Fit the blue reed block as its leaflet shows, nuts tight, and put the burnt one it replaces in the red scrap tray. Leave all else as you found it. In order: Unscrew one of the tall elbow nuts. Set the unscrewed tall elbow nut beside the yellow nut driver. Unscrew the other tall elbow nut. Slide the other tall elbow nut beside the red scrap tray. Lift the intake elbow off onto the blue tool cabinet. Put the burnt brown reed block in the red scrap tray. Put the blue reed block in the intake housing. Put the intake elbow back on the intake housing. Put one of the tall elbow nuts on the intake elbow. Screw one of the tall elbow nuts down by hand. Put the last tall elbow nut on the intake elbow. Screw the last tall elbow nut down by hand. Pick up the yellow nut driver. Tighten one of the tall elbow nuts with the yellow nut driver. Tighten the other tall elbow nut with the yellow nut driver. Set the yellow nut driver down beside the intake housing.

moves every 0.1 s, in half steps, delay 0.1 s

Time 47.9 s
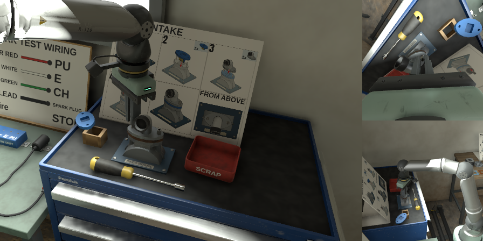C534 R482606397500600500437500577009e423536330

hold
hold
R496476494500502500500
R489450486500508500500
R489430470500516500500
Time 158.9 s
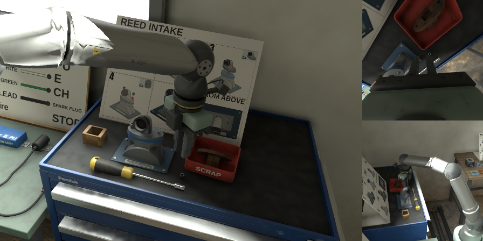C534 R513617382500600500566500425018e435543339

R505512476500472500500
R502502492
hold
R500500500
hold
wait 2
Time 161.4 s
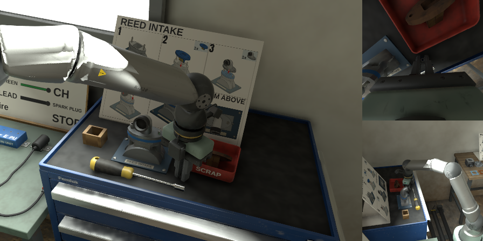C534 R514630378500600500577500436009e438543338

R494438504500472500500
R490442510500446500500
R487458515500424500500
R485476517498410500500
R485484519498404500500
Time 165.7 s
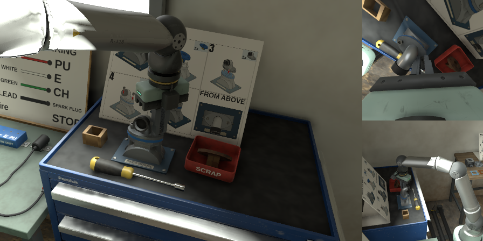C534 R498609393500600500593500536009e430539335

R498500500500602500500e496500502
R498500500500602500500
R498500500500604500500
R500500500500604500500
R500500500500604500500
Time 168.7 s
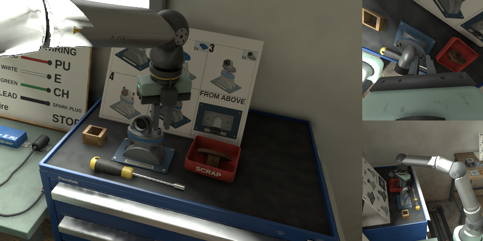C534 R499606393500600500590500544017e431540334

R494508502500392500500
R496512500500392500500
R498514500500392500500
R500510500502392500500
R500502500502398500483
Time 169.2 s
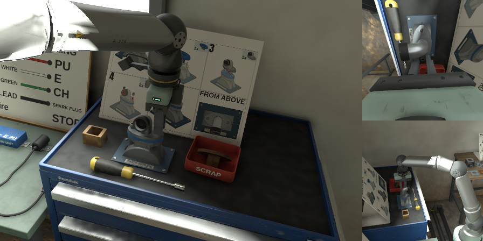C534 R498608394500600500507500600017e433540332

R500498500500438500500
R500500500500480500500
hold
R500500500500508500500
R500500500500546500500
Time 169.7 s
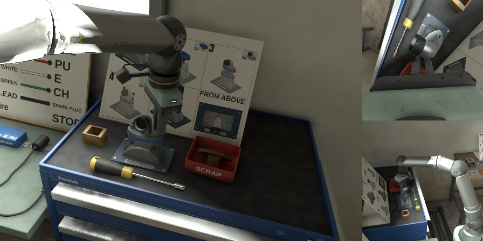C534 R498609394500600500459500591010e434540330

R500500500500588500500
R498500500500606500500
R498500500500608500500
R500500500500608500500
R500500500500608500500
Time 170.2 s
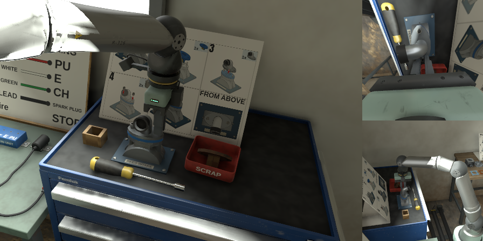C534 R498609393500600500534500594010e432539332

R500500500500608500500
R500500500500608500500
R500500500500610500500
R500500500500610500500
R500500500500608500500
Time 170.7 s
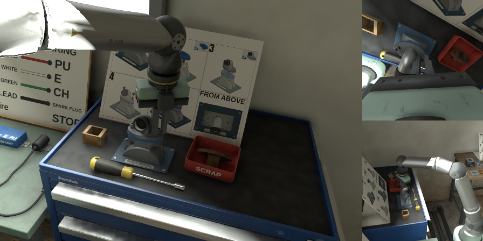C534 R498609393500600500598500518010e430539335

R500500500500608500500
R500500500500608500500
R500500500500608500500
R500500500500608500500
R500500500500608500500e496500502
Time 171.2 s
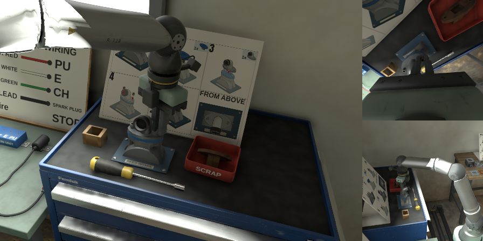C534 R498609393500600500556500417010e427540339

R500500500500610500500
R500500500500610500500
R500500500500608500500
R500500500500600500500
R500500500500562500500
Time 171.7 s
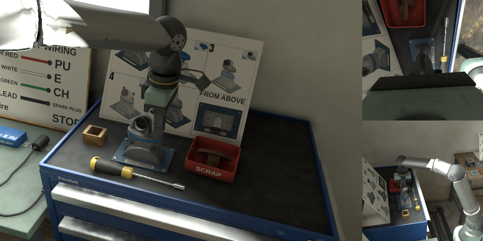C534 R498609393500600500466500406010e426540340

hold
R500500500500504500500
hold
hold
R500500500500498500510
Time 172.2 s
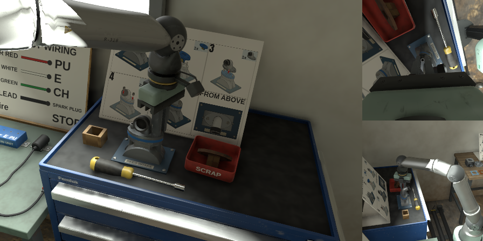C534 R498609393500600500441500419010e426540341

R500500500500498500507
R500498500500492500500
R500492500500454500500
R500488500500414500500
R504488500500394500500
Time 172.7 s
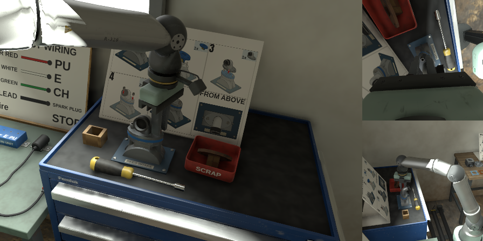C534 R498608394500600500455500411017e426540340

R506490500500390500500
R504494498500392500500
R500498498500392500500
R500500500500392500500
R500500502500390500500
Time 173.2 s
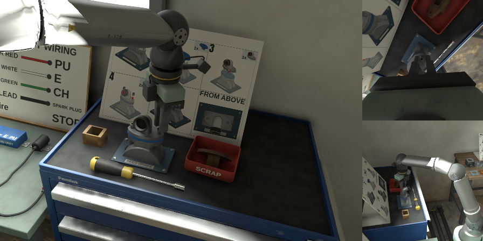C534 R499606393500600500562500422017e429540337

R500500500500392500500
R500500500500392500500
R500500500500390500500
R500500500500392500500
R500500500500392500500
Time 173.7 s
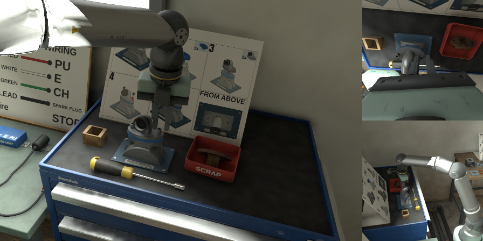C534 R499606393500600500600500504017e430540335

R498500500500392500500
R496504500500392500500
R496508500500390500500
R496512500500390500500
R498514502500392500500
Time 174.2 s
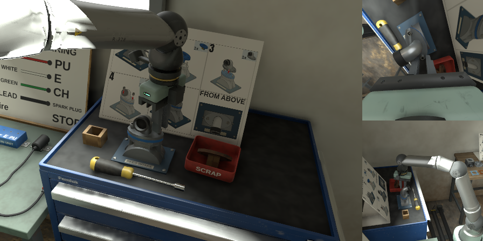C534 R499607393500600500536500593017e433539332

R500508502500392500500
R500504500500400500483
R500500498500438500500
R500500500
hold
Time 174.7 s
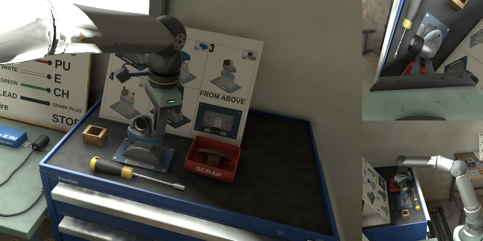C534 R498609393500600500460500592010e434540330

R500500500502508500500
R498500500500546500500
R498500500500588500500
R500500500500606500500
R500500500500608500500
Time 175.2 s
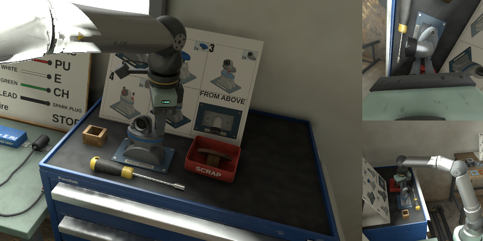C534 R498609393500600500493500600010e433539331

R500500500500608500500
R498500500500608500500
R498500500500608500500
R500500500500608500500
R500500500500608500500
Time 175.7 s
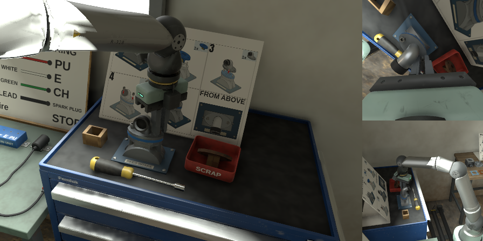C534 R498609393500600500583500556010e431539334

R500500500500608500500
R500500500500610500500
R500500500500610500500
R500500500500608500500
R500500500500608500500
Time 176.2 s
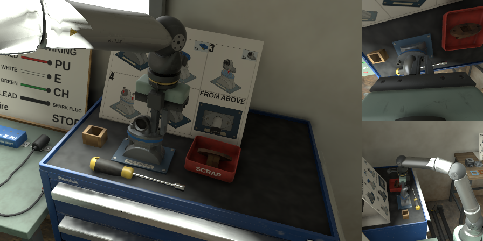C534 R498609393500600500585500447010e428540337

R500500500500608500500
R500500500500608500500
R500500500500608500500
R500500500500610500500
R500500500500610500500
